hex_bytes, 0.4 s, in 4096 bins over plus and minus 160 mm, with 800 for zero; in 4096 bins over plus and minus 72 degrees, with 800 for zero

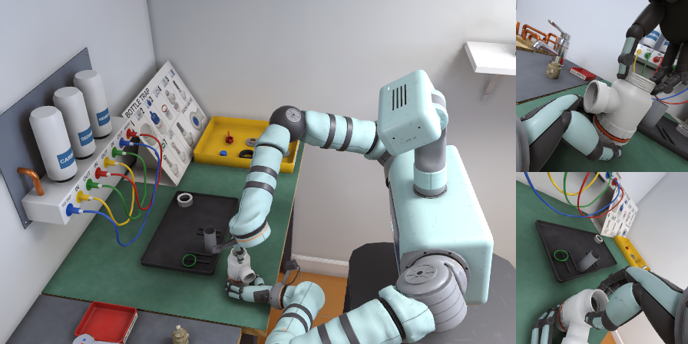R -53 881 839, 0 100 0, -21 0 98, 34, tips 12 15 104, 18 61 105, 3 62 105. L -49 974 834, -44 31 84, 88 0 47, 49, tips 13 -8 105, 17 -69 105, 4 -70 105. Base. Camera 991, 0 60 80, 100 0 0

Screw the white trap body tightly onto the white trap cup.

7F38018067FE801D4DC3A80080080080080080080080080080080080080080080093B800800800800800800800800800800800800
